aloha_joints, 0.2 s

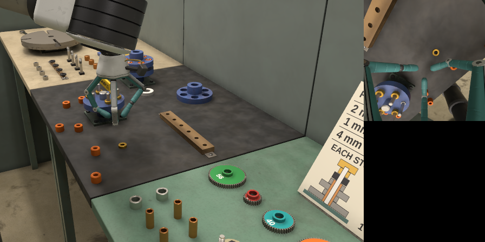R joints 77 49 -102 132 69 -80 -103, 412 -129 37, -1 1 -100, -99 -16 1, 32, tips 0 -23 167, 19 12 167, -19 11 167. Torso joints 436. Base. Camera 100 -1052 524, 43 79 -44, 88 -48 1
[1.341, 0.847, -1.778, 2.300, 1.198, -1.389, -1.805, 0.19, 0.000, -0.023, 0.167, 0.019, 0.012, 0.167, -0.019, 0.011, 0.167, 0.436, 0.000, 0.000, 0.000]

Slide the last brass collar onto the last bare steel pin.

[1.307, 0.916, -1.794, 2.301, 1.148, -1.365, -1.766, 0.19, 0.000, -0.023, 0.167, 0.019, 0.012, 0.167, -0.019, 0.011, 0.167, 0.436, 0.000, 0.000, 0.000]
